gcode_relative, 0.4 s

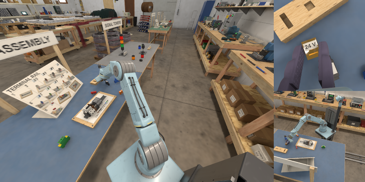R 821 -79 949, 78 -6 -62, 5 -98 17, 23. Base. Camera 5 133 1466, 58 -46 -67, -62 -78 0

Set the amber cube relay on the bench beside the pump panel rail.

G91 G1 X-82.2 Y-12.4 Z2.0 A-4.5 B8.5 C4.4 S15.6
